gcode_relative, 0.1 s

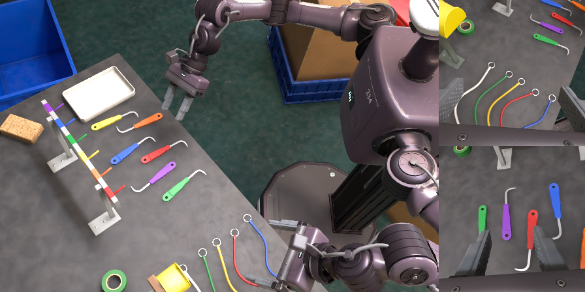R 616 0 186, 37 60 -71, 74 -65 -17, 48. L 389 403 299, 61 -30 -73, -41 -91 4, 110. Camera 528 615 1088, -4 -49 -87, -100 -4 7

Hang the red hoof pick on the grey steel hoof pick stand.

T1 G91 G1 X7.8 Y6.5 Z-15.1 A-3.6 B1.2 C-1.8 S47.5
